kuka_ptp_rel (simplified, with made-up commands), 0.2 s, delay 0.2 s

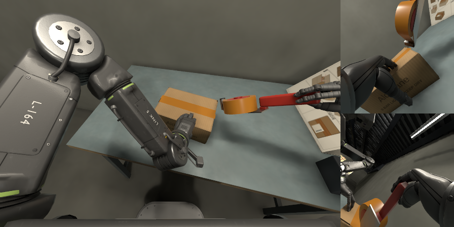R joints 124 109 -123 106 3 67 85, 377 -353 279, 39 83 -40, 13 38 91, 5, tips -9 28 100, 20 39 102, 8 52 107, -8 36 47, -18 35 43. L joints 112 -1 -129 132 21 -82 135, 401 -79 91, 41 -18 -89, -82 35 -45, 81, tips 13 10 103, 17 -87 105, 3 -90 105, -11 -90 102, -23 -88 85. Torso joints 611. Base. Head 0 50. Camera 128 -3 517, 64 0 -77, 0 -100 0

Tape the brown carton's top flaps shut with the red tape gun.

R: PTP_REL {A1 -1.24, A2 -0.69, A3 4.13, A4 1.17, A5 -3.38, A6 -1.74, A7 4.52}
R: GRIP(0.0)
L: GRIP(71.0)
